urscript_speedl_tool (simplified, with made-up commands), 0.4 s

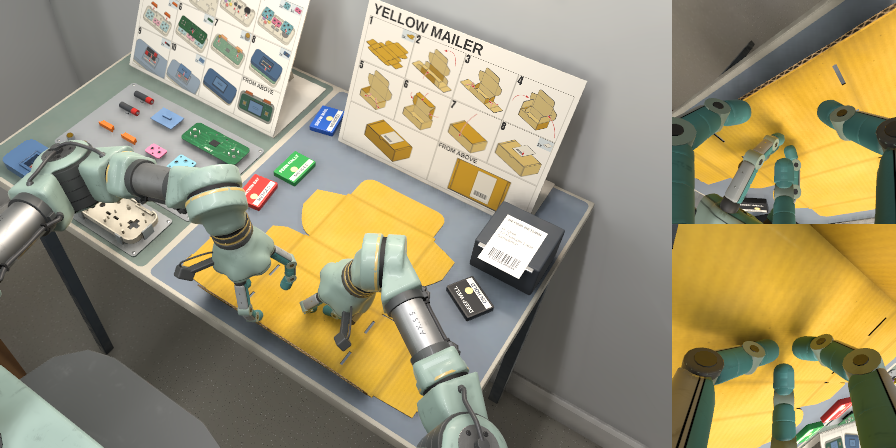R -24 994 634, -38 88 28, -73 -47 50, 14, tips 0 -13 145, 14 8 147, -14 8 147. L -119 927 613, 19 98 -1, -76 15 63, 60, tips 0 38 147, 33 -19 147, -33 -19 147. Base. Camera 1015, 0 78 63, 100 0 0

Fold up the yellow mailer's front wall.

right: speedl(in_tool([0.001, 0.001, 0.000, 0.00, 0.00, 0.00]), a=5)
right: rq_move(204)
right: set_thumb([0.000, 0.000, 0.000])
right: set_index([0.000, 0.000, 0.000])
right: set_middle([0.000, 0.000, 0.000])
left: speedl(in_tool([0.139, 0.113, -0.055, 0.56, 0.19, -0.17]), a=5)
left: rq_move(107)
left: set_thumb([0.000, 0.019, 0.000])
left: set_index([0.016, -0.010, 0.000])
left: set_middle([-0.016, -0.010, 0.000])
set_base([0.000, 0.000, 0.000])
